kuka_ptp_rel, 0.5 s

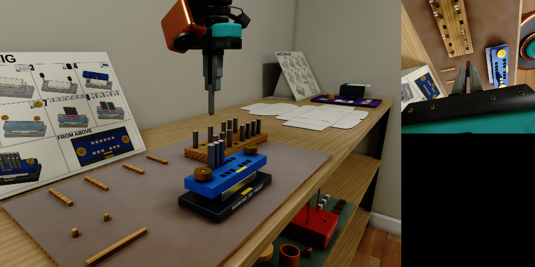R joints 20 1 89 0 88 -109, 637 -213 194, 1 -1 -100, -100 2 -1, 9. Camera 288 272 258, 60 -75 -28, -79 -62 -1

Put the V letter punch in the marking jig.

PTP_REL {A1 -3.88, A2 -7.99, A3 11.01, A4 0.06, A5 -2.63, A6 4.37}
GRIP(0.0)
